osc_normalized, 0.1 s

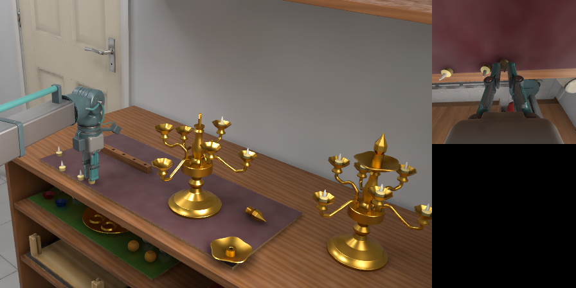R 818 266 38, 0 0 -100, 0 -100 0, 14. Base. Camera 54 -784 721, 72 56 -41, 64 -77 7

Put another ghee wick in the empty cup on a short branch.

[0.000, 0.000, 0.000, 0.000, 0.000, 0.000, 0.85, 0.000, 0.000, 0.000]
